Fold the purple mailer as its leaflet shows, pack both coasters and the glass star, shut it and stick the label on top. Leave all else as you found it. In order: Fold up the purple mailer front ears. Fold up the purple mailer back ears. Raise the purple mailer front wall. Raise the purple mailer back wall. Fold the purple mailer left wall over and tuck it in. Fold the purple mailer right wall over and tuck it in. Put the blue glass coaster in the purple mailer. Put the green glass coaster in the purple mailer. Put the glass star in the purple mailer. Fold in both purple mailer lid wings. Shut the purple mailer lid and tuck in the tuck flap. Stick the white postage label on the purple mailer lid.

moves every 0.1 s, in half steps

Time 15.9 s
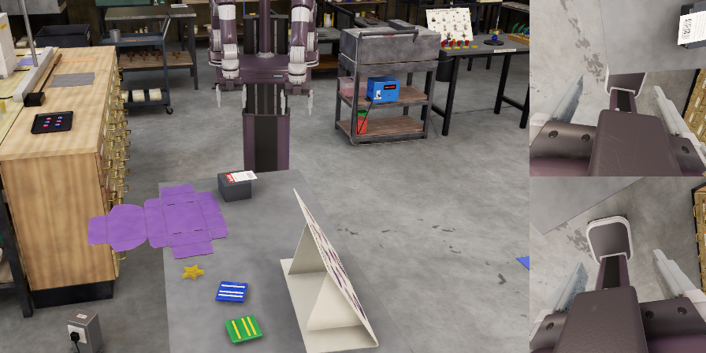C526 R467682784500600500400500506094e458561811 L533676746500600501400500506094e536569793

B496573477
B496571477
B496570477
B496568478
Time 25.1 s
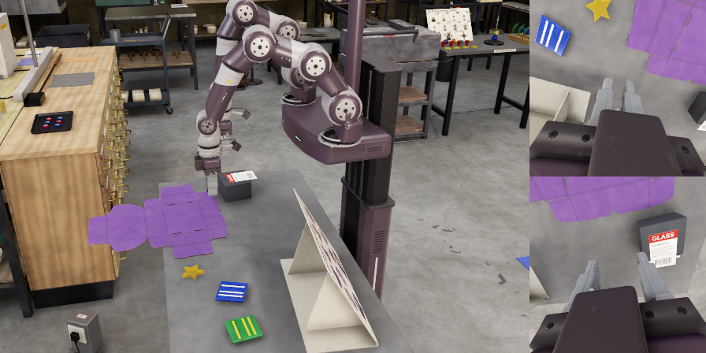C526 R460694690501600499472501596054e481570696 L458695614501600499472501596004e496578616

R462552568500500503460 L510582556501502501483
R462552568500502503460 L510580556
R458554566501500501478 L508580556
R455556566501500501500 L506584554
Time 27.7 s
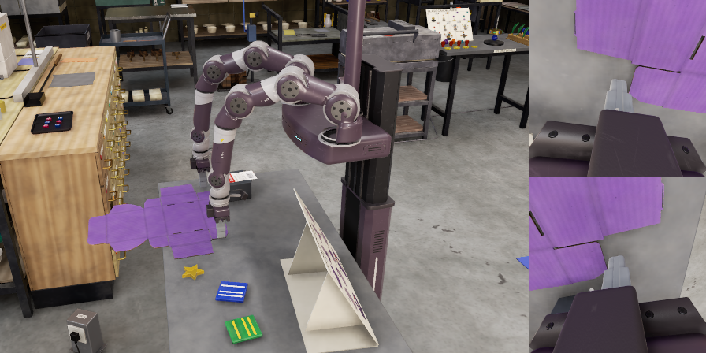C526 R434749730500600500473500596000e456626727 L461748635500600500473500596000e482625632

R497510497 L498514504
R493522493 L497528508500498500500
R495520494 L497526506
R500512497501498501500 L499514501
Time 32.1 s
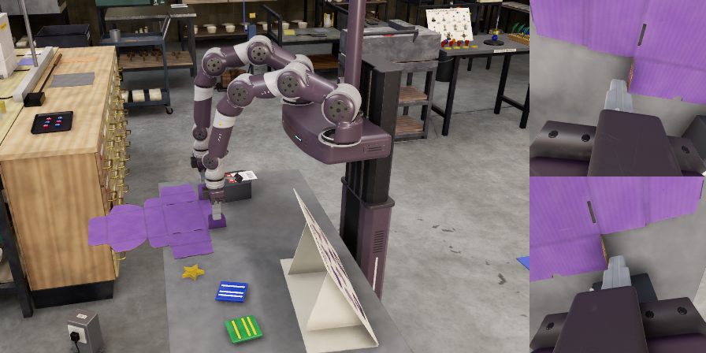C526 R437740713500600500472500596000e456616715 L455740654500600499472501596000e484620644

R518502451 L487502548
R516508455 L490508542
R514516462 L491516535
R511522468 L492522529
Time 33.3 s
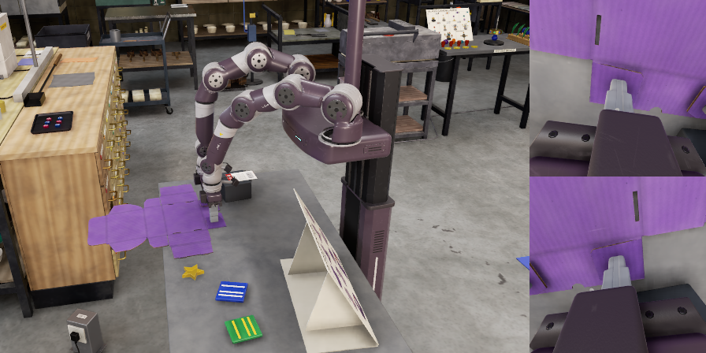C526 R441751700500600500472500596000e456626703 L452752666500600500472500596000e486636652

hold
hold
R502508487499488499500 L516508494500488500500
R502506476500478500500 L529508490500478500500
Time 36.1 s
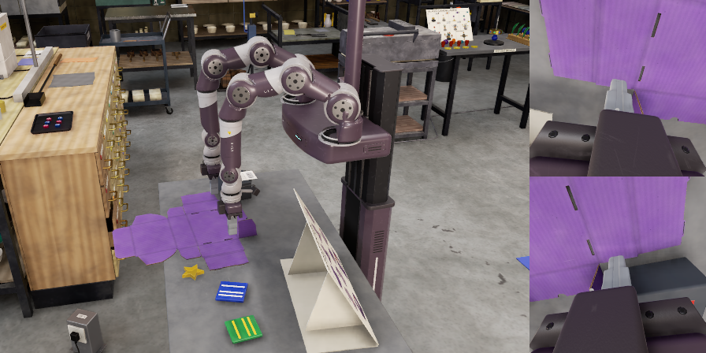C526 R446741701500600500470500596000e456614701 L470741626500600500470500595000e484615627

R419512572 L478512393
R426512582 L488512389
R427516583 L488516389
R429522576 L486522393
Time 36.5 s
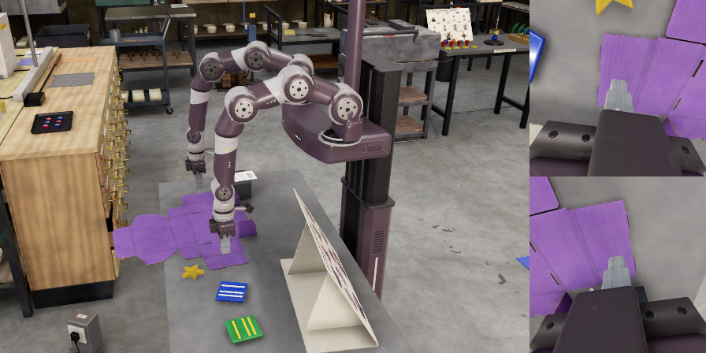C526 R429744718500600499471501596000e453621716 L466745602500600501470499595000e484619608

R441528560 L485530413
R456532541 L488532437
R478522520 L494520467
R495506507
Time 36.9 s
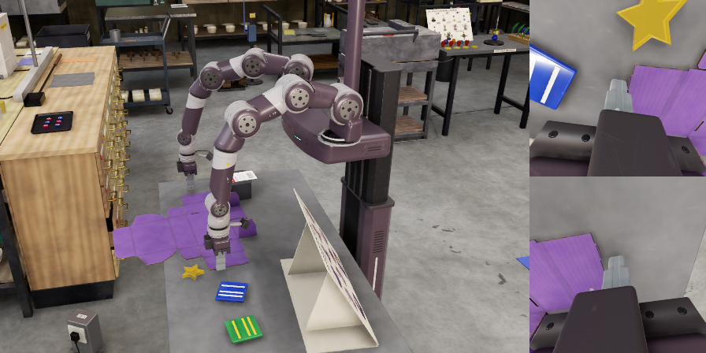C526 R421750725500600500471500596000e453630723 L463750591500600501470499595000e485626598

hold
L503498500
R500500497 L501502499
R489508491500498500500 L503510500500498500500
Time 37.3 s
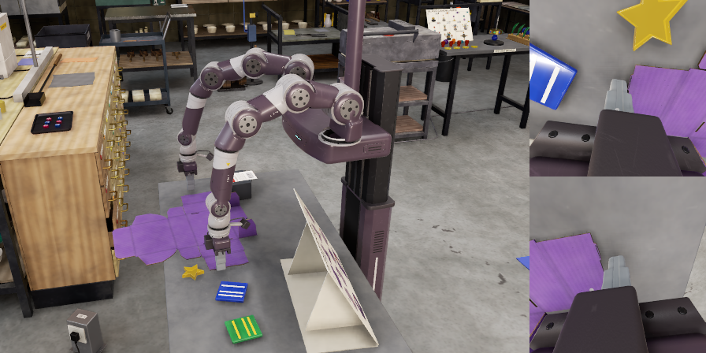C526 R421750725500600500470500596000e453631722 L464750591500600500470500595000e485627598

R481516485500494500500 L504516502500496500500
R488516487 L504516504500496500500
R499510490 L501510507
R506504489 L498504513
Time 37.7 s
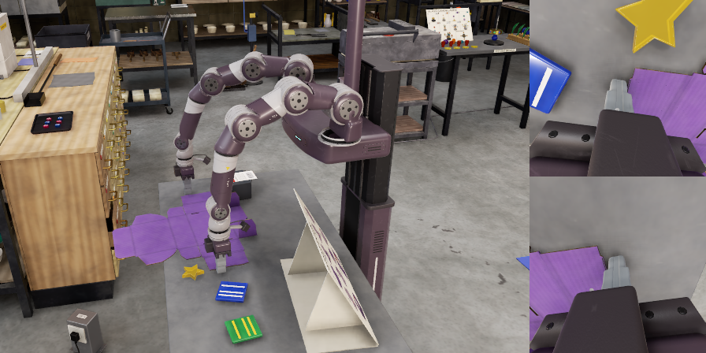C526 R418753722500600500468500595000e453635720 L464754593500600500468500595000e485630599

R509498486 L498500515
R506492489 L500492508
R503486494 L500486503
R505476493 L500476503
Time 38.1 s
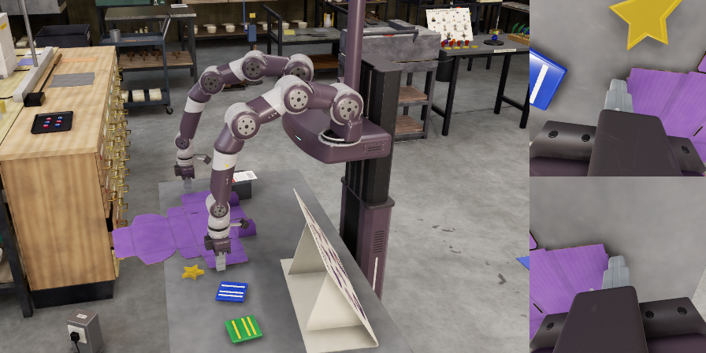C526 R419751721500600500468500595000e453634719 L463752594500600500468500595000e484629600

R506468492 L498468507
R508462488 L498462513
R509462483 L496460517
R511464479 L495464521
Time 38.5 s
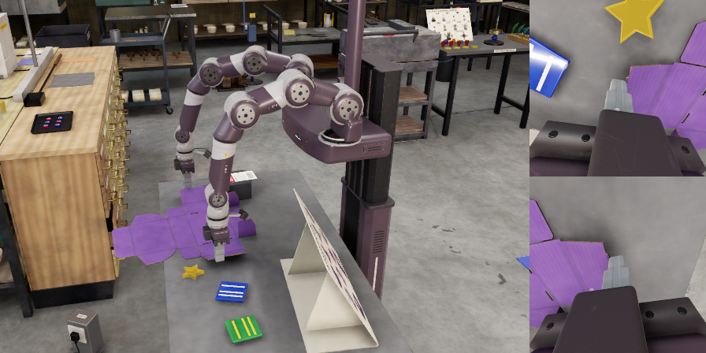C526 R419744719499600500468499595000e452626718 L462744596500600499468501595000e484621602

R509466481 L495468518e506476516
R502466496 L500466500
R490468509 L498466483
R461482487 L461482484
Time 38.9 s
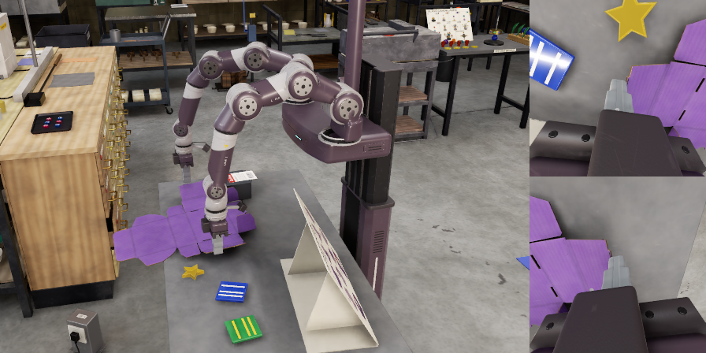C526 R418737718500600500468500595000e452619717 L461737595500600500468500595000e486615602

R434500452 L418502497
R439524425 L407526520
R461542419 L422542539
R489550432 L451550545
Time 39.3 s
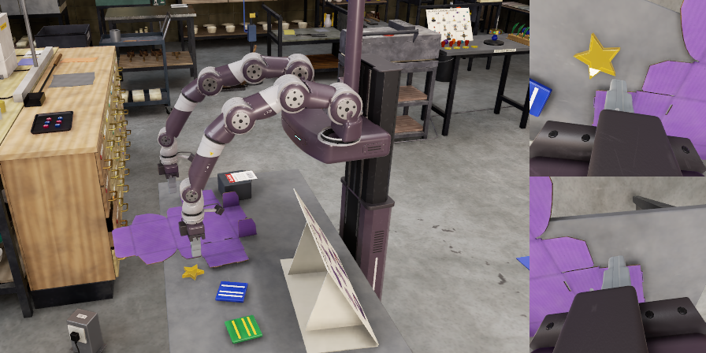C526 R406744703501600500468500595000e451631708 L442744601501600500468500595000e482627607

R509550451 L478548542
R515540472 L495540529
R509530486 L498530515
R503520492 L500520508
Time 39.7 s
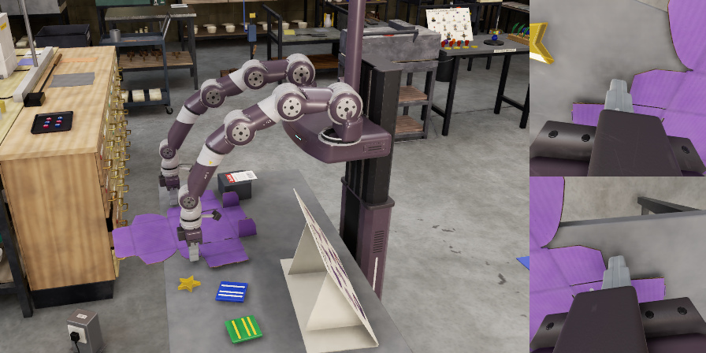C526 R408752697500600500468500595000e453641704 L440752606501600500468500595000e481638611

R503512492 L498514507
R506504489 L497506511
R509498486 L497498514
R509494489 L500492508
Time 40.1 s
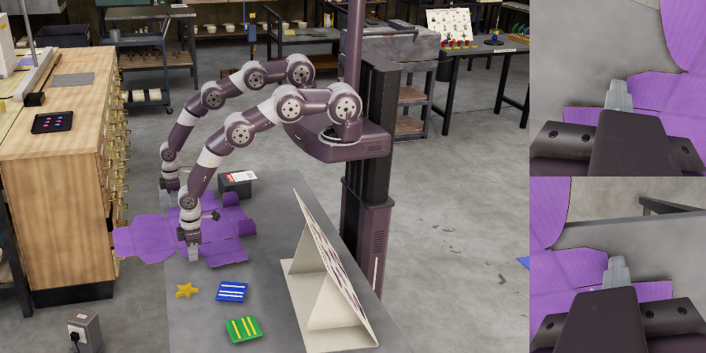C526 R409753695500600500468500595000e454643702 L439753609500600500468500595000e481641613

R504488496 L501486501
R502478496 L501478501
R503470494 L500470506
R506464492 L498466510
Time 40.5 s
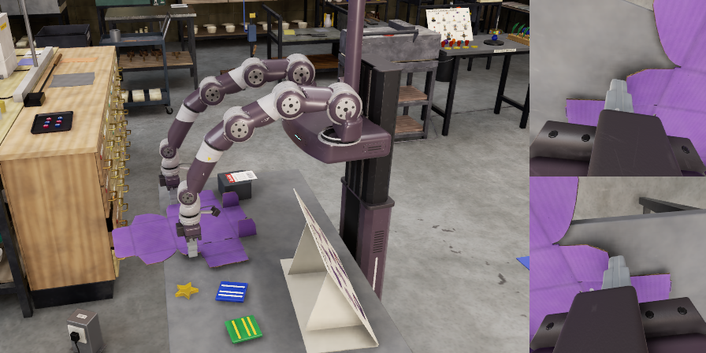C526 R409749694500600500468500595000e453638702 L439749609500600500468500595000e481636613

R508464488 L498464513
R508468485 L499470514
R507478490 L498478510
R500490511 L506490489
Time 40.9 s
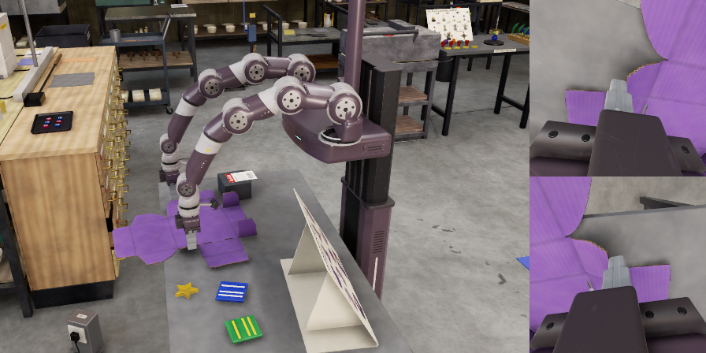C526 R410743692500600500468500595000e452631700 L439743611500600500468500595000e480630615

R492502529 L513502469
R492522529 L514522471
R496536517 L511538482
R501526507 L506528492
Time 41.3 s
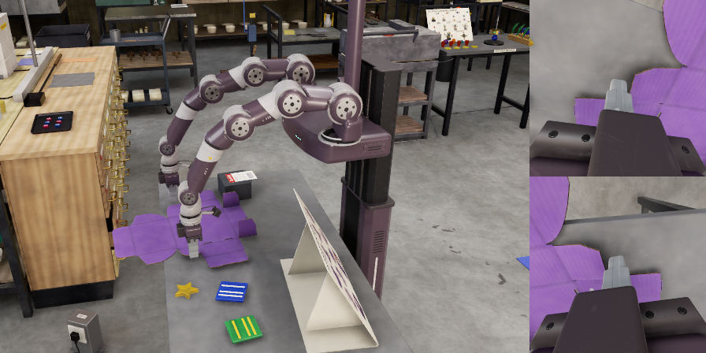C526 R408748697500600500468501595000e453638704 L440748606500600500468500595000e481634611

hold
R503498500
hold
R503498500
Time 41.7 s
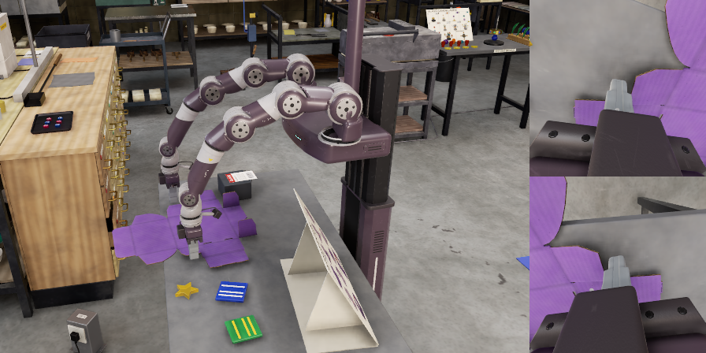C526 R408749698500600500468500595000e453639704 L441750606500600500468500595000e481636611

hold
R503504497 L501504504
R506514492 L502516511
R508516488500498500500 L501518516500498500500
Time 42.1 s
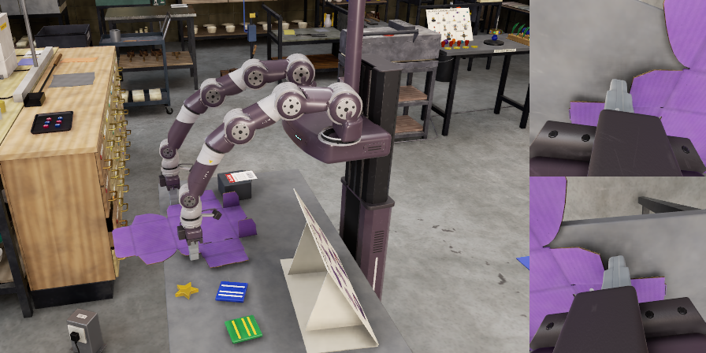C526 R409752696500600500468500595000e453641704 L441752607500600500468500595000e481637612

R506508486e500508492 L499510514
R506498489e498496491 L500496511
R505486493 L501486507
R505476493 L500476506
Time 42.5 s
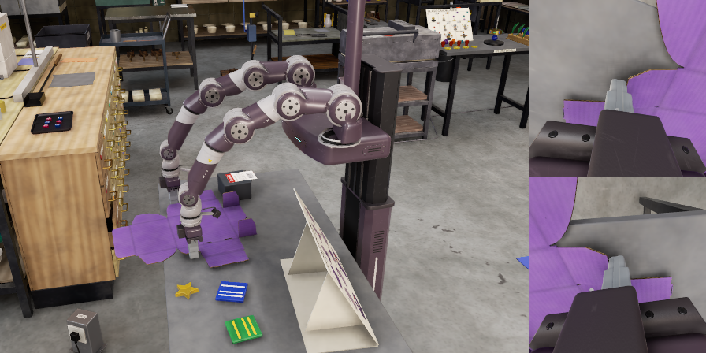C526 R409751694500600500467500594000e453640702 L440751610500600500467500594000e481638614

R506470489 L501472510
R508464482 L495464518
R511460474 L492460527
R516464464 L489464535
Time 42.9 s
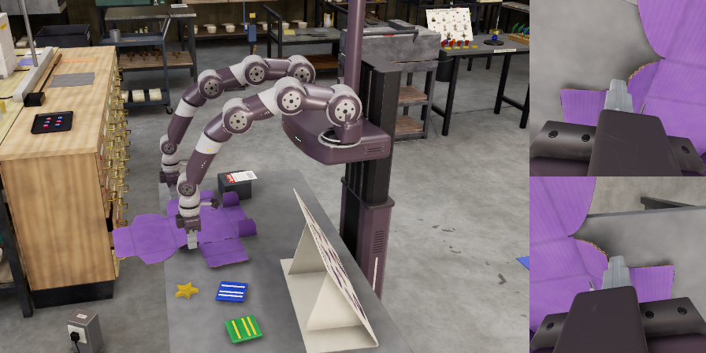C526 R411743690500600500467500594000e452632699 L438743614500600500467500594000e480631616

R519472455 L487472545
R521482448 L485484549
R519492447 L484492550
R518498451 L484498547
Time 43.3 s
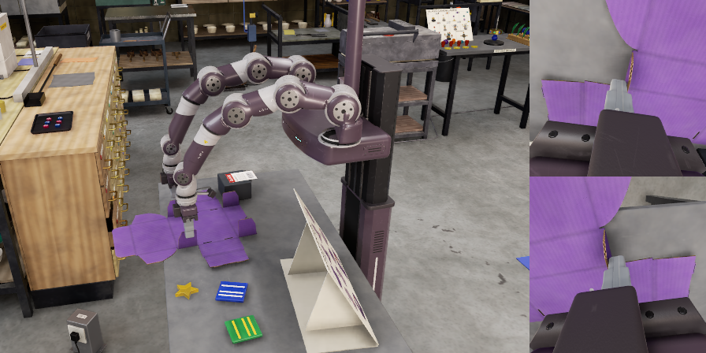C526 R414740679500600500467500594000e454627692 L435740625500600500467500594000e479629623

R519504455 L485504543
R517512460 L488512541
R514520465 L490520536
R511524474 L492526527
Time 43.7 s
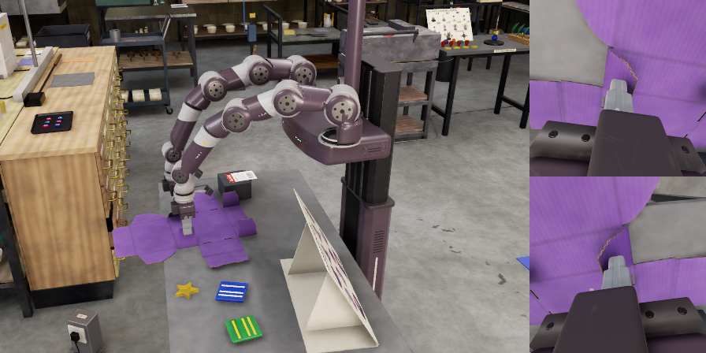C526 R417743672500600500467500594000e456630686 L432743632501600500467501594000e480635628

R509528481 L495528518
R506526486 L498526513
R506522492 L501524507
R504518496 L501520504
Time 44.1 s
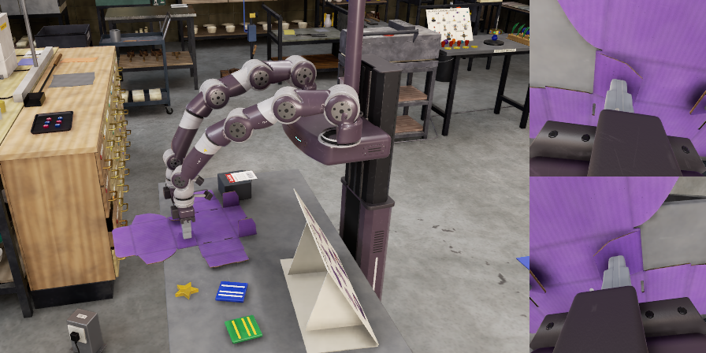C526 R418749668500600500467500594000e457636685 L431750636501600500467500594000e481643630

R501514499 L501514501
R501510499 L501510501
R503506500 L503506500
R501494504 L504492496
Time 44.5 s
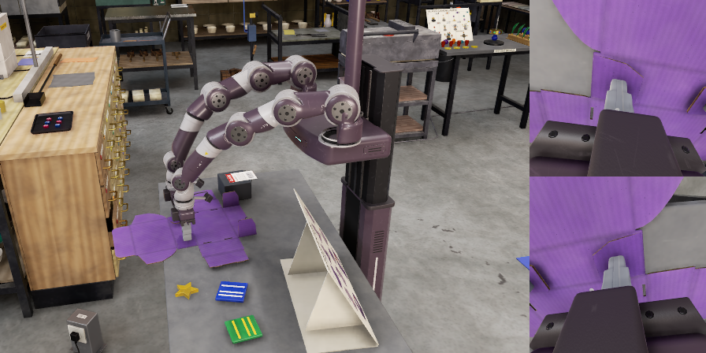C526 R418751668500600500467500594000e457638685 L431751636500600500467500594000e481647630

R500474511 L506472489
R495458521 L509458478
R490454534 L516454464
R485462552 L522462447
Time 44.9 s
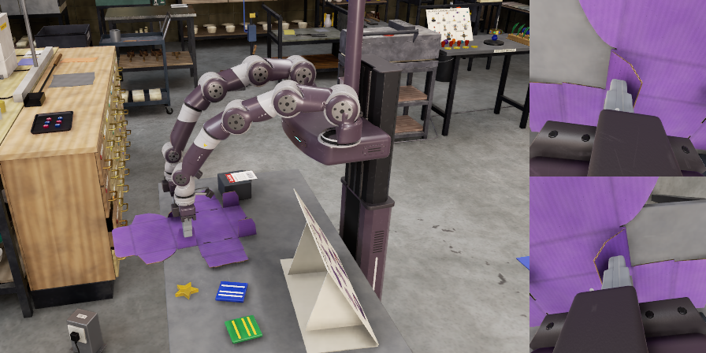C526 R416743674500600499467501594000e455631687 L433744630500600500467500595000e480636627

R480474570 L527472432
R496472569500500506500 L543472441500506500500
R530456551497500514500 L565462476500516500500
R564448534496500520540 L580458505499524499500
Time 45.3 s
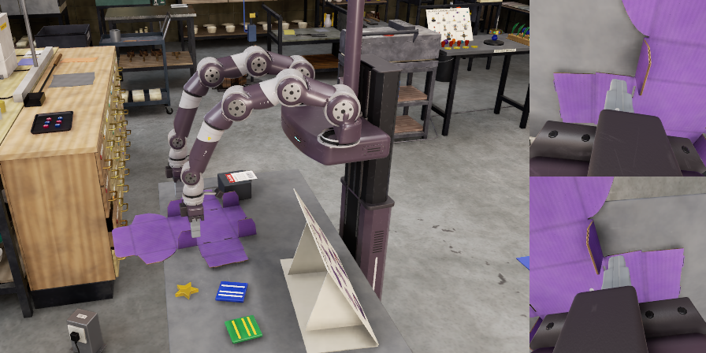C526 R418736687493600498467500594000e454620696 L443737621499600500475499597000e481622621

R581454526496500520500 L586462519499526499500
R584470520496500520500 L584470526500526500500
R584488515496500522500 L581480532500528500500
R586500511492500524500 L581486534499530499500
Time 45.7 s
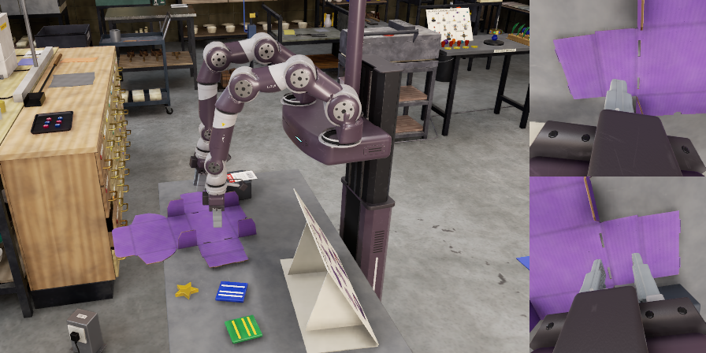C526 R437731691476597495467497595040e459607697 L461731626499600500495500600000e485609624

R590502509492500524500 L585486539499530499500
R593502509493500522500 L588486539500530497500
R593502509493500522500 L589486538501528499500
R592502508493500522500e496560487 L571490530501522499500e513488518
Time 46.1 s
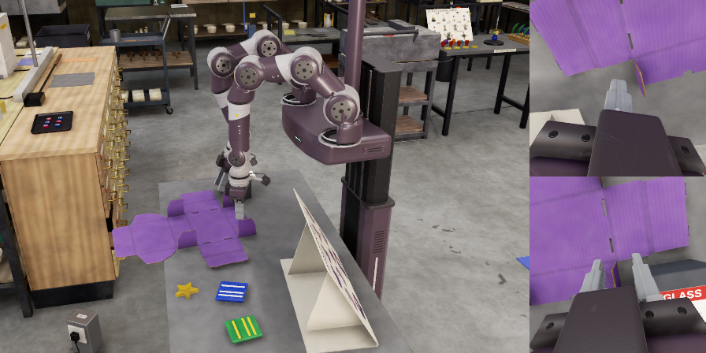C526 R456732694460591490468497595040e463611696 L480729634499600500517500599000e490603631

R593502509492498524500 L535494514e509494513
R569504507492498518500
R532502503
L500498500500500500500
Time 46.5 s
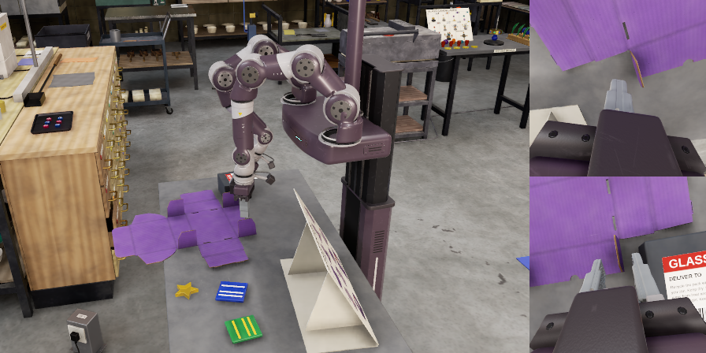C526 R468733695452586486467497595040e463623695 L482728635500600500519500598000e491602633

L503500500
hold
hold
R490520501501500501500 L499498501500514500519
R480538502504500502490 L493498504500530500500
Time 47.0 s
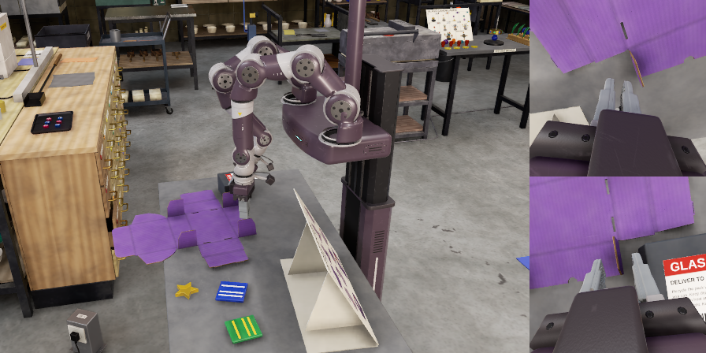C526 R466736695451586487467496594040e463625695 L481728635500600500526500597019e491602633

R482536501 L491498505500534500500
R487524498500500500461 L491498505500534500500
R494512497 L493498507500534500500
L493496507500534500500
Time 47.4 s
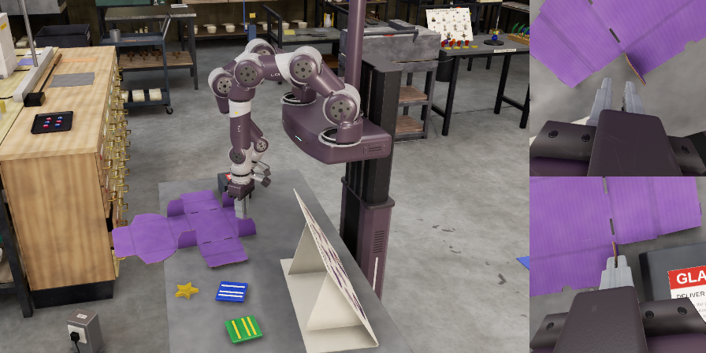C526 R464740695451586487467496594002e463629696 L479728637500600500550500586019e490602635

L493498504500534500500
R500502500501500499500 L491498505501534501500
R494498500505500487500 L491498505501534501500
R487496498508500473500 L491498505500534500500
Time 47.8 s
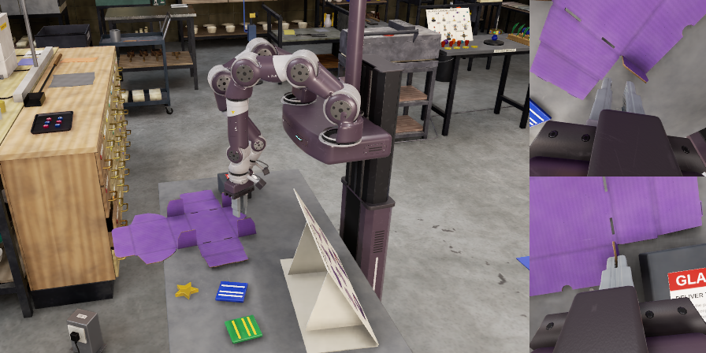C526 R463740695457589489467496594002e462627695 L477728638499600500571500570019e487602636

R483494496508500468500 L491498505500534500500
R482494495509500465500 L490498507500534500500
R480494496510502461500 L491498505500534500500
R479494495510502461500 L491498505500534500500
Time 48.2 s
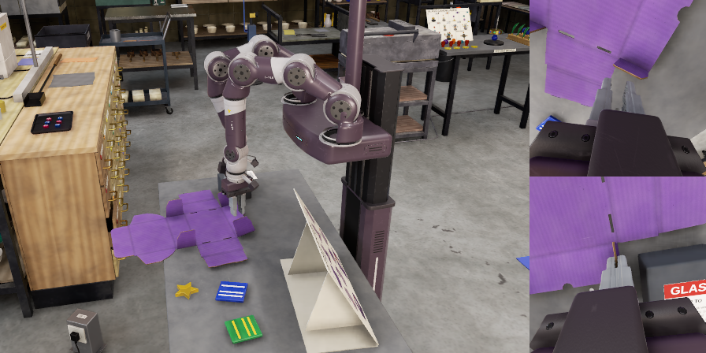C526 R460739694478597494466498594002e459615695 L475728639500600500585500552019e485602637

R479496495511502462500 L491498505500532500500
R480498496511502462500 L493498507500530500500
R483500496511502462500 L496498504500520500500
R485502495510502464500
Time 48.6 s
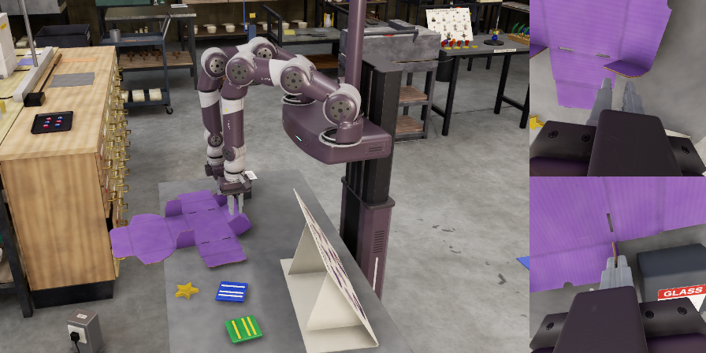C526 R455737693510600502467501594002e457611694 L474728640500600500595500533019e483601638

R485504492510502466500
R483506494510500469500
R483510494508500468500
R486512494508502468500
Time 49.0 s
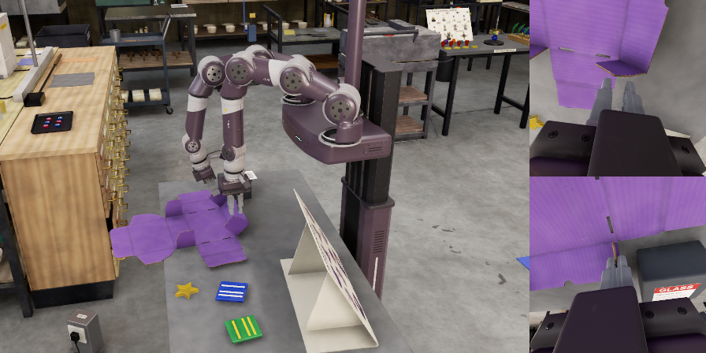C526 R451738691536593509468503595002e455618693 L474727640500600500594500533019e483601638

R492510497506500480500
R499508499502500496500
hold
hold
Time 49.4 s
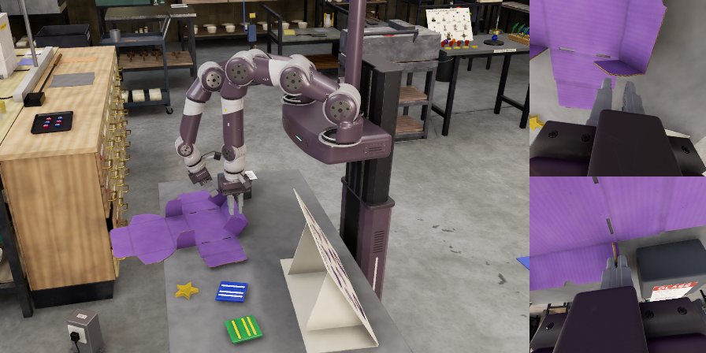C526 R450738691541591511469503595002e454623693 L474727640500600500594500533019e483601638

R503506500 L503512503500498500500
R503504500 L504524507
L505526506
R501504499499500501526 L504522502
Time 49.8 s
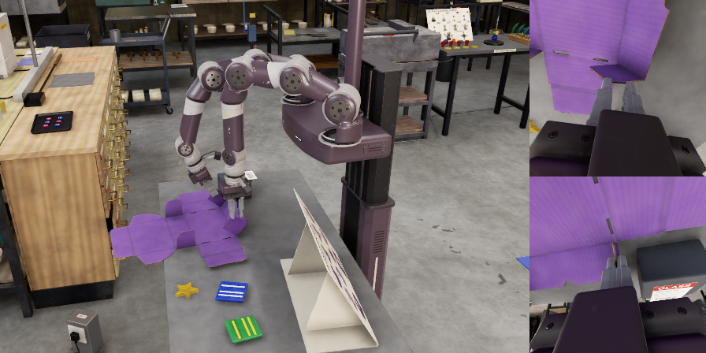C526 R450738691541591511469503595002e454623693 L474732641500600500594500534019e483605639

L501514499
R501500499 L496510496
R497486497 L485514492
R492476497 L475516488
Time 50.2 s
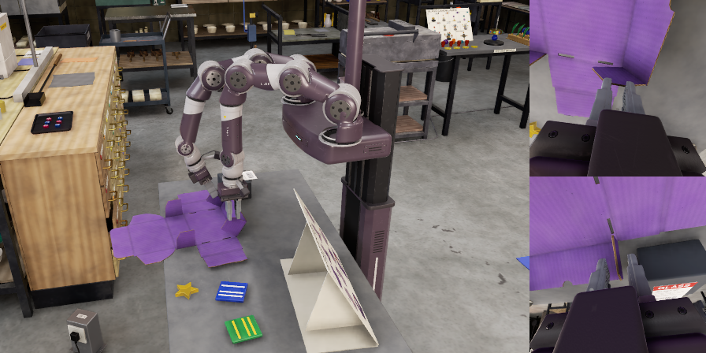C526 R449737691540591510469503595028e454622693 L471734641499600500594501534019e482607638

R485464495 L474516486
R480456494501500501512 L476512489
R464470487498500507500 L476512492
R440490476496498517500 L478512493
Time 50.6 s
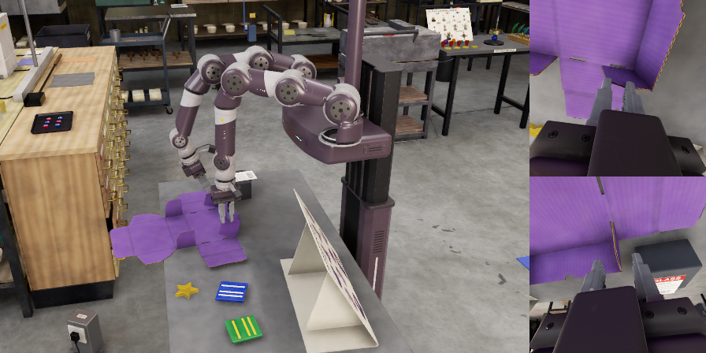C526 R442730689536593509468503595040e454617693 L465735639500600500594500534019e480609636

R428500472495498521500 L480512494
R426502470493498522500 L483512494
R428504472493498522500 L487514495
R428504472495500524500 L490514495
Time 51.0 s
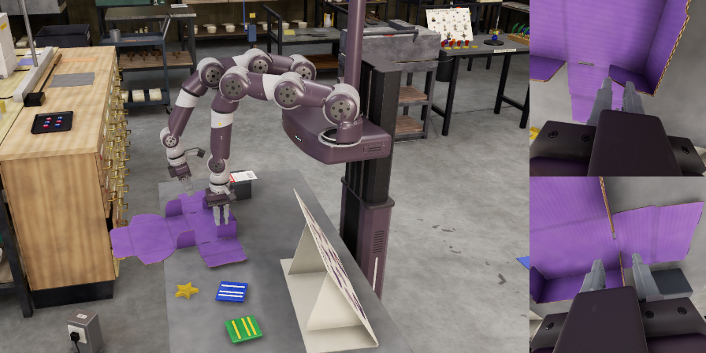C526 R426731682521598506467501594040e454619691 L461737638500600500594500534019e479612635

R426502473493500525500
R427502474492498524500 L503508497
R451500482495498515500
R482500492498500507500
